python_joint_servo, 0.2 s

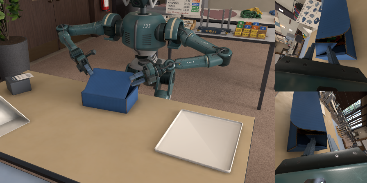R joints 77 71 -95 124 96 -7 -86, 458 -122 133, 51 80 -33, 50 3 86, 40. L joints 50 70 -69 131 38 -16 -34, 441 112 133, 60 -74 -30, -47 -2 -88, 40. Torso joints 303. Base. Camera 1596 650 709, -82 -36 -45, -40 92 -1
right.servo_j([1.346, 1.234, -1.667, 2.161, 1.671, -0.129, -1.504])
right.gripper.move(0.040)
left.servo_j([0.876, 1.223, -1.203, 2.294, 0.660, -0.280, -0.599])
left.gripper.move(0.040)
torso.move(0.303)
base.move(0.000, 0.000, 0.000)

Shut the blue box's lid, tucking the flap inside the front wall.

right.servo_j([1.343, 1.231, -1.662, 2.156, 1.686, -0.135, -1.512])
right.gripper.move(0.039)
left.servo_j([0.878, 1.219, -1.203, 2.291, 0.663, -0.285, -0.599])
left.gripper.move(0.039)
